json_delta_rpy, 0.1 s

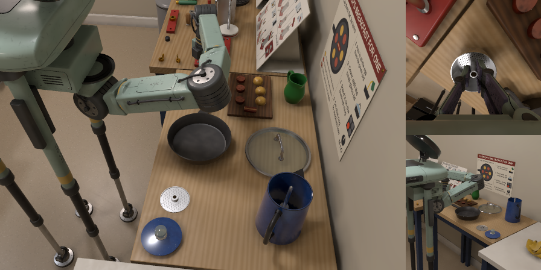R 502 302 48, 0 0 -100, 74 -67 0, 13. Base. Camera 637 -714 868, -9 66 -75, 99 14 1

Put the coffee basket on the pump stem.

{"arm": {"position": {"x": 0.6, "y": -1.4, "z": 11.9}, "rotation": {"roll": 0.0, "pitch": 0.0, "yaw": -0.7}, "grip": 0.00}}
